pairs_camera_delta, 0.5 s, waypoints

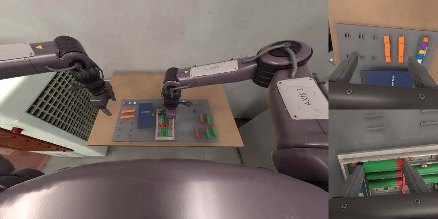R 35 46 648, 0 56 83, -1 83 -56, 63. L -269 -17 557, 0 53 85, 2 -85 53, 80. Base. Head 0 58. Camera 623, 0 -53 -85

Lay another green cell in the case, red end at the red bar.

R: position x=+0 y=+6 z=+8 rotation rx=+2.7 ry=+0.0 rz=+0.0 grip=+10 | L: position x=+0 y=+0 z=+0 | base forward=+0 left=+0 turn_left=+0.0
